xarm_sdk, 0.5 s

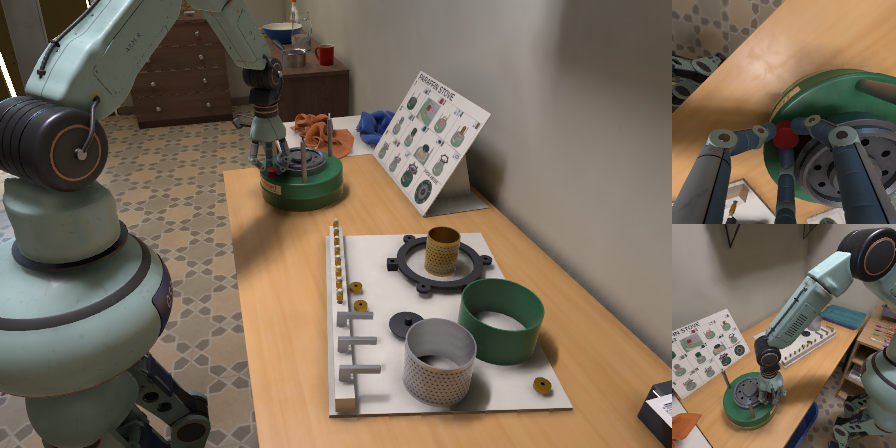R 353 418 103, 0 -1 -100, 93 38 0, 23, tips 0 -18 145, 20 5 145, -15 12 145. Base. Camera 228 -729 644, 21 82 -53, 97 -26 -1
arm.set_servo_cartesian([353.4, 418.4, 103.2, -179.9, 0.4, 112.2])
arm.set_gripper_position(136)
arm.move_thumb(0.0, -17.8, 145.4)
arm.move_index(20.5, 5.1, 145.3)
arm.move_middle(-14.9, 12.2, 144.5)
base.move(0.0, 0.0, 0.0)

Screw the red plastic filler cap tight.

arm.set_servo_cartesian([353.9, 419.7, 103.3, -180.4, 0.3, 102.2])
arm.set_gripper_position(48)
arm.move_thumb(0.0, 9.3, 128.6)
arm.move_index(-18.9, -5.9, 118.2)
arm.move_middle(12.5, -13.1, 120.3)
base.move(-0.2, 0.1, 0.0)
